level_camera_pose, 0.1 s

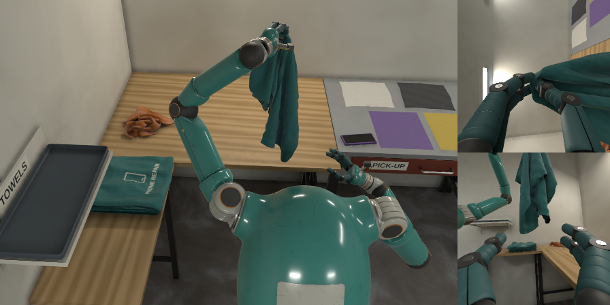R 397 1118 1320, -87 -47 17, 19 1 98, 89, tips 0 -54 145, 12 53 147, -12 53 147. L 172 612 1352, 45 13 88, -6 99 -11, 0, tips 0 8 146, 12 -6 148, -12 -7 147. Base. Camera 2074, 0 63 78, 100 0 0
R599779580413453517519501598089t500500500i500500500m500500500 L543653588545513588494599489000t500500500i500500500m500500500 B500500500

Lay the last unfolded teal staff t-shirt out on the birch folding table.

R596780578415452523526501597070t500512500i500488500m500488500 Lt500473484i500522488m500522488
